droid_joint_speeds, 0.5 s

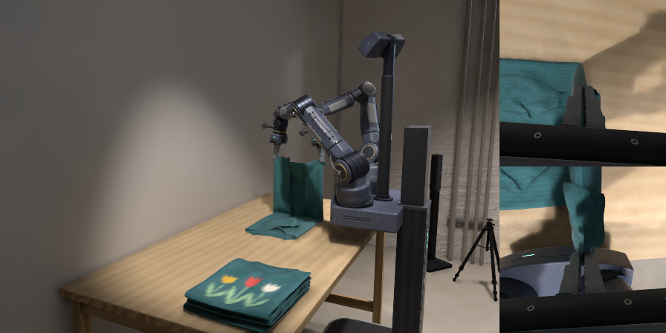R joints 13 14 51 116 -21 77 50, 287 -102 312, -17 0 -99, 0 -100 0, 5. L joints -31 55 16 58 -36 77 51, 539 -102 313, 17 0 -99, 0 -100 0, 2. Torso joints 585. Base. Camera -372 1881 604, 47 -87 -16, -88 -47 0

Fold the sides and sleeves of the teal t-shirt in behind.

[0.00, 0.00, 0.00, 0.00, 0.00, 0.00, 0.00, 0.94, 0.00, 0.00, 0.00, 0.00, 0.00, 0.00, 0.00, 1.00, 0.000, 0.000, 0.078, 0.000]
